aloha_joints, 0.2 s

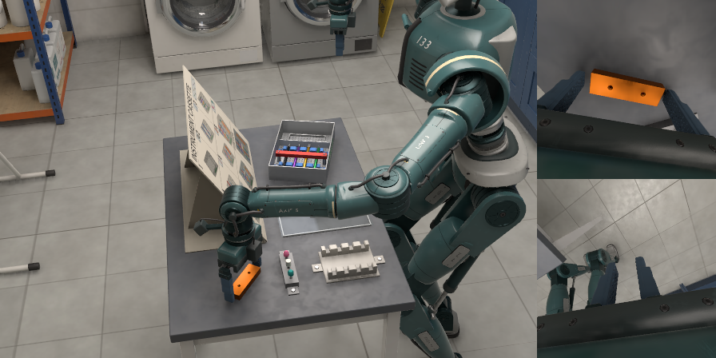R joints 106 97 -102 131 -89 95 43, 292 -387 952, -1 0 -100, -14 -99 0, 26. L joints 69 54 -73 61 79 -84 -20, 538 456 839, 0 0 -100, -44 -90 0, 110. Torso joints 369. Base. Camera 385 1587 1968, 6 -79 -60, -100 -3 -5
[1.208, 0.935, -1.266, 1.060, 1.381, -1.471, -0.354, 1.00, 1.848, 1.685, -1.772, 2.283, -1.545, 1.654, 0.743, 0.24, 0.369, 0.000, 0.000, 0.000]

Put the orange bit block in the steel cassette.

[1.208, 0.935, -1.266, 1.061, 1.381, -1.471, -0.363, 0.64, 1.848, 1.685, -1.772, 2.283, -1.545, 1.654, 0.743, 0.24, 0.369, 0.000, 0.000, 0.000]
